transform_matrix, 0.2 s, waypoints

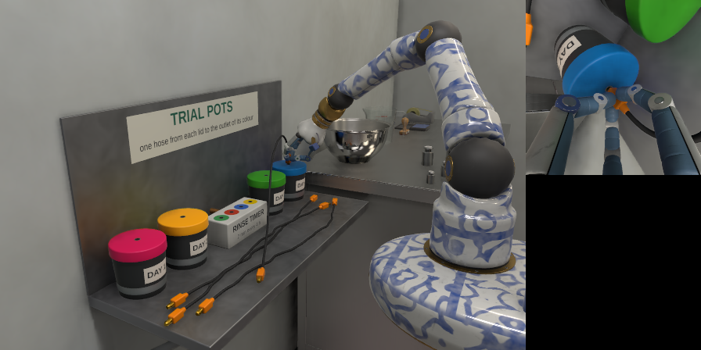R 612 -343 132, 63 1 -78, 78 6 63, 5, tips 0 -5 141, 12 5 145, -12 5 145. Base. Camera 1 855 484, 49 -82 -29, -86 -51 -2
matrix: -0.052 0.776 0.629 0.612 0.998 0.060 0.008 -0.343 -0.032 0.628 -0.778 0.132; gripper: 0.005; thumb: 0.000 -0.005 0.141; index: 0.012 0.005 0.145; middle: -0.012 0.005 0.145
base: 0.000 0.000 0.000

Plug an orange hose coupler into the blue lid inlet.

matrix: -0.052 0.777 0.627 0.614 0.998 0.059 0.010 -0.343 -0.029 0.626 -0.779 0.122; gripper: 0.012; thumb: 0.000 0.003 0.137; index: -0.019 -0.005 0.121; middle: 0.018 -0.006 0.122
